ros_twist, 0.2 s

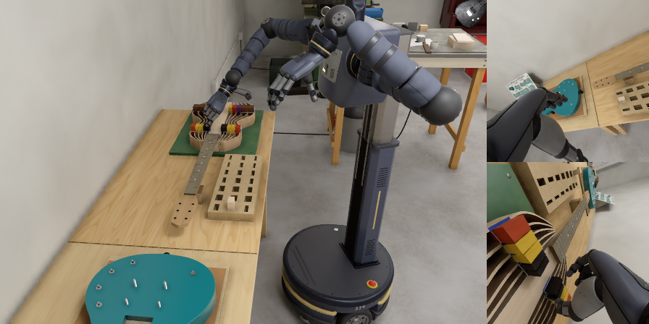R 536 -316 101, 55 -21 -81, 34 94 0, 27, tips 15 17 124, 15 76 125, 7 43 74, -10 40 65, -22 40 58. L 399 382 463, 0 0 -100, -100 0 0, 96, tips 15 12 123, 21 -106 124, 4 -106 125, -13 -107 122, -28 -104 102. Base. Camera 739 1315 877, -18 -84 -52, -97 23 -3

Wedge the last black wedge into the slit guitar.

right_twist: {linear: {x: 0.003, y: -0.004, z: 0.015}, angular: {x: 0.16, y: 0.29, z: 0.00}}
right_gripper: {position: 0.027}
right_thumb: {thumb_x: 0.000, thumb_y: 0.000, thumb_z: 0.000}
right_index: {index_x: 0.000, index_y: 0.000, index_z: 0.000}
right_middle: {middle_x: 0.000, middle_y: 0.000, middle_z: 0.000}
right_ring: {ring_x: 0.000, ring_y: 0.001, ring_z: 0.010}
right_little: {little_x: 0.000, little_y: 0.000, little_z: 0.000}
left_twist: {linear: {x: 0.000, y: 0.000, z: 0.000}, angular: {x: 0.00, y: 0.00, z: 0.00}}
left_gripper: {position: 0.096}
left_thumb: {thumb_x: 0.000, thumb_y: 0.000, thumb_z: 0.000}
left_index: {index_x: 0.000, index_y: 0.000, index_z: 0.000}
left_middle: {middle_x: 0.000, middle_y: 0.000, middle_z: 0.000}
left_ring: {ring_x: 0.000, ring_y: 0.000, ring_z: 0.000}
left_little: {little_x: 0.000, little_y: 0.000, little_z: 0.000}
cmd_vel: {linear: {x: 0.000, y: 0.000}, angular: {z: 0.00}}
